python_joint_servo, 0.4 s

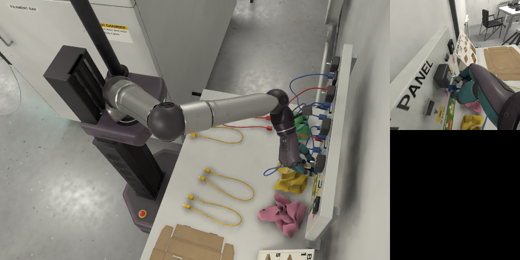R joints 30 64 62 83 66 -80 -7, 725 -75 309, 72 -7 -69, -15 -99 -6, 4, tips 12 34 124, 15 62 126, 7 45 63, -10 43 57, -22 42 52. Torso joints 806. Base. Camera 635 -531 1276, -27 45 -85, 94 30 -14
arm.servo_j([0.526, 1.110, 1.078, 1.457, 1.156, -1.397, -0.123])
arm.gripper.move(0.004)
arm.move_thumb(0.012, 0.034, 0.124)
arm.move_index(0.015, 0.062, 0.126)
arm.move_middle(0.007, 0.045, 0.063)
arm.move_ring(-0.010, 0.043, 0.057)
arm.move_little(-0.022, 0.042, 0.052)
torso.move(0.806)
base.move(0.000, 0.000, 0.000)

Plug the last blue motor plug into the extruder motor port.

arm.servo_j([0.541, 1.118, 1.099, 1.446, 1.164, -1.381, -0.132])
arm.gripper.move(0.000)
arm.move_thumb(0.013, 0.046, 0.121)
arm.move_index(0.017, 0.049, 0.123)
arm.move_middle(0.006, 0.045, 0.063)
arm.move_little(-0.021, 0.042, 0.052)
